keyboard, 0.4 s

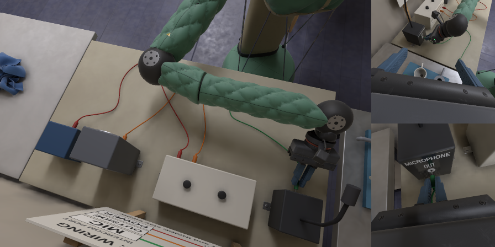R 288 654 33, -21 67 -71, -96 0 28, 11. L 545 432 110, -82 56 -12, -1 20 98, 110. Camera 1529, -7 95 32, 100 7 0

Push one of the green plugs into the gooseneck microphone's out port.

R> a2 s8 x10
